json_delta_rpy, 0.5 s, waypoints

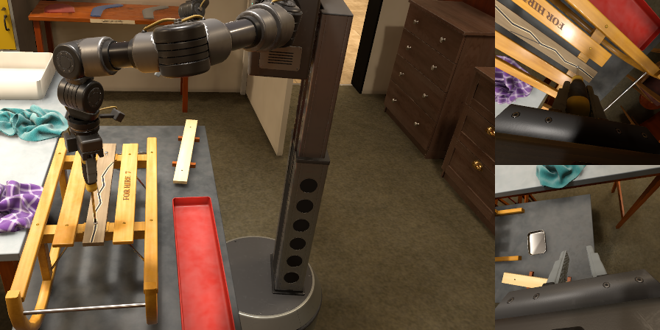R 479 -340 995, 55 17 -82, 30 -95 1, 34. L 501 528 1079, 0 0 -100, -51 86 0, 29. Base. Camera 179 1481 1744, -5 -84 -54, -100 0 8

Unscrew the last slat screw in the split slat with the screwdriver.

{"right": {"position": {"x": 0.0, "y": -0.1, "z": 0.0}}, "left": {"position": {"x": -0.5, "y": -0.5, "z": 3.7}, "rotation": {"roll": -0.1, "pitch": 0.0, "yaw": -55.4}, "grip": 0.00}}
